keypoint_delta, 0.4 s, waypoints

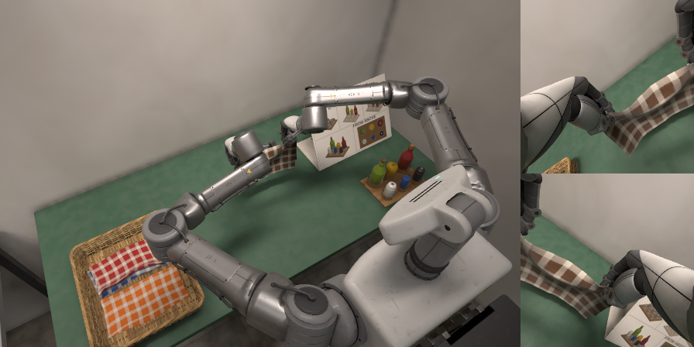R 93 925 894, -2 100 4, -46 -4 89, 0, tips 18 46 132, 25 62 135, 7 61 135, -11 56 131. L -86 924 804, -2 100 4, 45 4 -89, 0, tips 18 -46 133, 25 -61 135, 6 -60 134, -11 -55 132. Base. Camera 1165, -1 78 63, 100 1 0

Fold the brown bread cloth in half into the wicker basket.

R449490454501499492503501492t501511496i498490496m500496498r500500500 L459490444501499492503501492t501489495i498510496m500503499r500499500 B500500500
